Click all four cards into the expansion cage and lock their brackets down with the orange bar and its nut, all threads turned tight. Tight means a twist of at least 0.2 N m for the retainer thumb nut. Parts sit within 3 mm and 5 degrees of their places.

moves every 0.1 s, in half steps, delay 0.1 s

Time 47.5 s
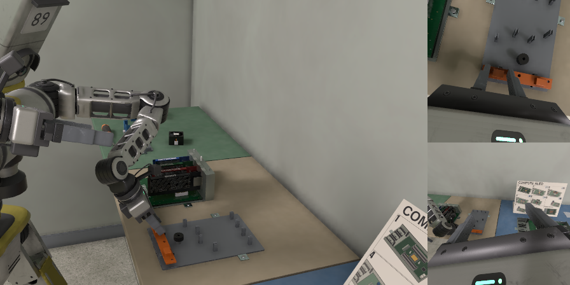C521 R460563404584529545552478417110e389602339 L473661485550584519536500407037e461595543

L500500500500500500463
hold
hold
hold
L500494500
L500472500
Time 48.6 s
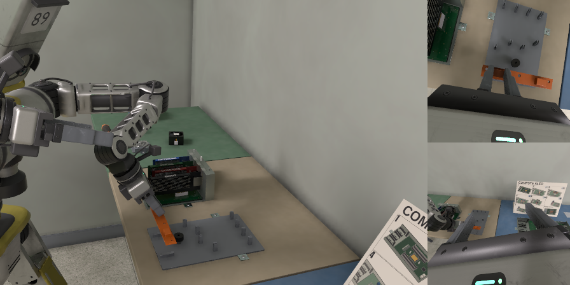C521 R460563404584529545552478417110e389603339 L473642487550584519535500406023e460583548

L519440577e455442585
L523464593e441464602
L524484604
L525496606
L527500606500500500500
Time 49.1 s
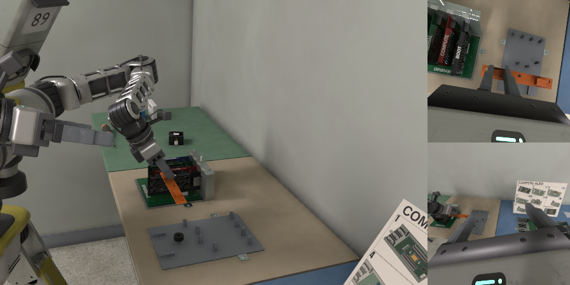C521 R460563404584529545552478417110e389602339 L479630509550584519535500406023e444576573

L525500606
L525500608
L527500608
L525500606
L525500606
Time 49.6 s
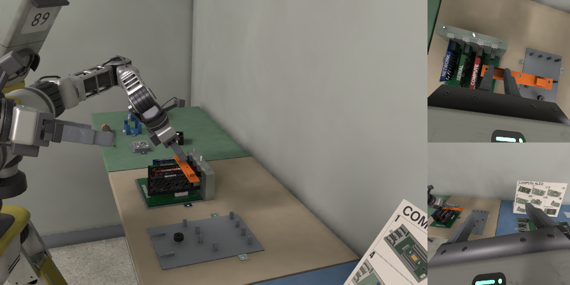C521 R460563404584529545552478417110e389602339 L485630538550585519535500406023e420582591

L525500606
L526500604
L523504595
L520510581
L514518554
